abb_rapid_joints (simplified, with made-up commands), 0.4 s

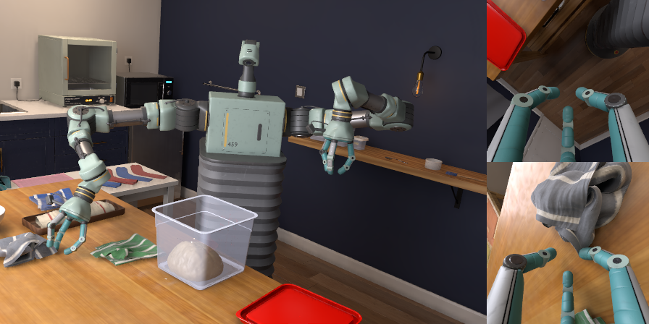R joints 72 80 -98 106 -159 64 72, 485 -560 932, 51 -34 -79, -60 53 -60, 42, tips 0 -29 146, 25 15 146, -25 14 146. L joints 110 53 -83 116 -116 125 -130, 424 244 1199, 7 -5 -100, -88 -48 -4, 30, tips 0 23 146, 20 -12 147, -20 -11 147. Torso joints 444. Base. Camera 1849 -193 1579, -96 11 -25, 9 99 9
T_ROB_R: MoveAbsJ [72.2,80.4,-97.9,105.9,-159.1,63.5,71.8], v10, fine, tool0;
T_ROB_R: g_MoveTo 41.6;
T_ROB_R: Set_thumb [0.0,-28.7,146.3];
T_ROB_R: Set_index [24.7,14.7,146.1];
T_ROB_R: Set_middle [-25.1,14.5,146.3];
T_ROB_L: MoveAbsJ [109.7,52.6,-83.2,115.6,-115.8,125.1,-129.7], v10, fine, tool0;
T_ROB_L: g_MoveTo 30.2;
T_ROB_L: Set_thumb [0.0,23.0,146.5];
T_ROB_L: Set_index [20.1,-11.6,146.7];
T_ROB_L: Set_middle [-20.2,-11.4,146.6];
Set_torso [444.3];
Set_base [0.0,0.0,0.0];

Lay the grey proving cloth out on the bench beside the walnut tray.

T_ROB_R: MoveAbsJ [72.5,79.3,-97.6,104.8,-158.5,63.9,71.1], v20, fine, tool0;
T_ROB_R: g_MoveTo 41.8;
T_ROB_R: Set_thumb [0.0,-28.7,146.2];
T_ROB_R: Set_index [24.9,14.9,146.2];
T_ROB_R: Set_middle [-25.0,14.7,146.7];
T_ROB_L: Set_thumb [0.0,22.7,146.5];
T_ROB_L: Set_index [19.8,-11.3,146.7];
T_ROB_L: Set_middle [-20.3,-11.3,146.6];
Set_base [0.2,0.1,0.0];
